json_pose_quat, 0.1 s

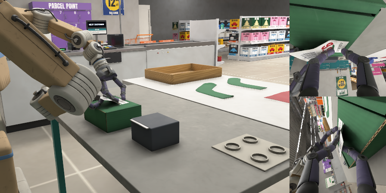R 431 -4 114, 84 45 -31, -34 -1 -94, 15, tips 0 -16 146, 0 16 145. L 508 2 92, 16 -63 -76, 98 21 2, 17, tips 0 17 146, 0 -16 146. Base. Camera 27 -927 358, 53 81 -24, 83 -55 -3
{"right": {"position": [0.431, -0.004, 0.114], "rotation": [0.526, -0.661, 0.468, -0.260], "gripper": 0.015, "thumb": [0.000, -0.016, 0.146], "index": [0.000, 0.016, 0.145]}, "left": {"position": [0.508, 0.002, 0.092], "rotation": [0.277, 0.591, 0.728, -0.209], "gripper": 0.017, "thumb": [0.000, 0.017, 0.146], "index": [0.000, -0.016, 0.146]}, "base": [0.000, 0.000, 0.000]}

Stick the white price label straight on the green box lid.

{"right": {"position": [0.430, -0.004, 0.111], "rotation": [0.525, -0.662, 0.467, -0.261], "gripper": 0.022, "index": [0.000, 0.023, 0.147]}, "left": {"position": [0.508, 0.003, 0.088], "rotation": [0.271, 0.591, 0.730, -0.209], "gripper": 0.022, "thumb": [0.000, 0.022, 0.148], "index": [0.000, -0.017, 0.146]}}
